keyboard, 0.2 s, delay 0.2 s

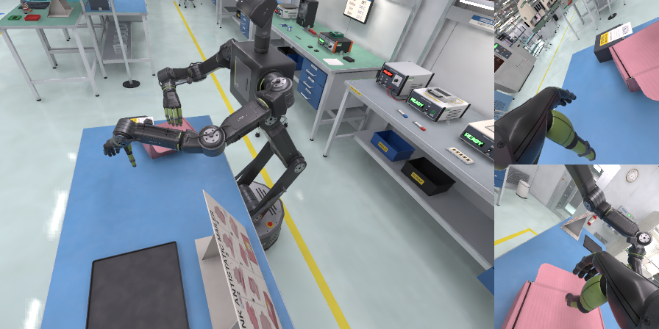R -273 701 1038, 10 96 -26, 32 -27 -91, 40, tips 15 19 124, 21 75 125, 4 75 125, -12 75 121, -28 77 109. L -447 731 797, -1 100 0, 80 0 -60, 96, tips 16 13 123, 21 -106 124, 4 -106 125, -13 -106 122, -28 -103 103. Base. Camera 855, 5 67 74, 100 -8 0

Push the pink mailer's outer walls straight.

R> s1 L> d1 B -12 0 -3.7
